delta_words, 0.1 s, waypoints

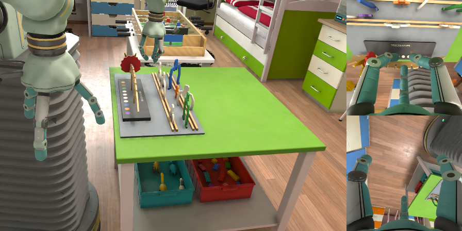R -192 332 493, 0 100 0, 2 0 100, 142, tips 0 -82 147, 71 41 147, -71 41 147. L -50 442 1206, -4 100 -3, 69 0 -73, 25, tips 0 21 146, 18 -11 146, -18 -10 146. Base. Camera 650, 4 51 86, 100 -9 0

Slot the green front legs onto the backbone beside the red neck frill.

R right 0 tipaway 0 L right 38 near 45 tipaway 1 ccw 15 open 1t500500500i500500500m500499500 B500500500
